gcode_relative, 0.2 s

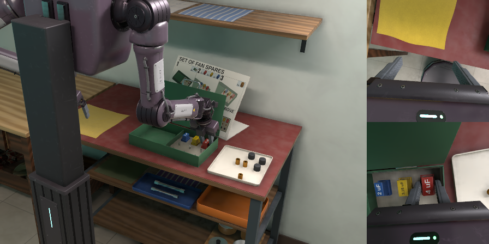R 494 -219 823, 34 1 -94, 3 -100 0, 31. L 244 287 917, 35 8 -93, 22 -98 0, 110. Base. Camera -855 -900 1702, 76 45 -46, 52 -85 3

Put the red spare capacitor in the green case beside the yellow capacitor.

T1 G91 G1 X0.1 Y-0.2 Z-0.3 A0.0 B0.0 C0.0 S33.4
